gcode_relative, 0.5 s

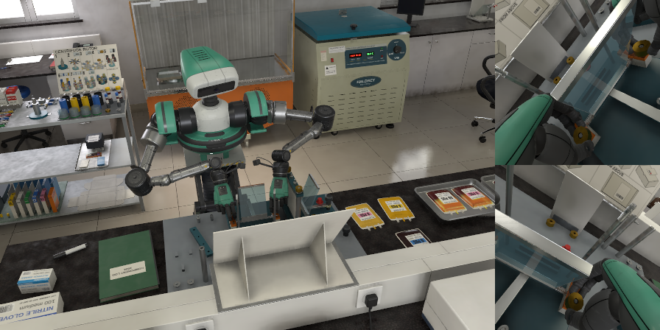R 416 10 81, 1 12 -99, 100 -5 0, 20, tips 15 29 124, 24 63 125, 6 64 125, -10 41 58, -21 41 52. L 417 196 81, -8 4 -100, -92 38 9, 17, tips 23 -30 124, 23 -65 125, 5 -60 124, -9 -41 57, -21 -40 52. Base. Camera 1816 -171 1187, -84 15 -52, 21 98 -4

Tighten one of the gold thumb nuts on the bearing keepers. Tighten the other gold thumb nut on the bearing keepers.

T1 G91 G1 X0.0 Y0.0 Z0.0 A0.0 B0.0 C0.0 S29.9
T1 M100 (thumb) -0.8 -23.1 5.5
T1 M100 (index) 1.5 14.5 3.3
T1 M100 (middle) 0.3 15.7 3.6
T1 M100 (ring) 1.0 -0.9 2.8
T1 M100 (little) 0.1 -1.1 2.2
T2 G91 G1 X-0.3 Y0.1 Z0.4 A0.0 B0.0 C0.0 S27.4
T2 M100 (thumb) 9.4 30.7 9.5
T2 M100 (index) 1.5 -20.3 4.9
T2 M100 (middle) -0.5 -14.2 3.7
T2 M100 (ring) 0.1 1.1 2.4
T2 M100 (little) 0.0 0.5 2.0
